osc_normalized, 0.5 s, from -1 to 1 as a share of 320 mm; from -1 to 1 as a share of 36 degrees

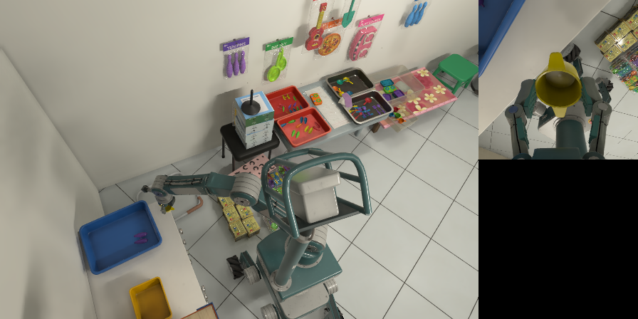R 407 491 906, 4 5 -100, 73 -68 0, 41. Base. Camera -304 489 2307, 49 -23 -84, -40 -92 2

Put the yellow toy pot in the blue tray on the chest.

[0.000, -0.001, 0.001, 0.000, 0.000, 0.000, 0.01, 0.000, 0.237, -0.004]
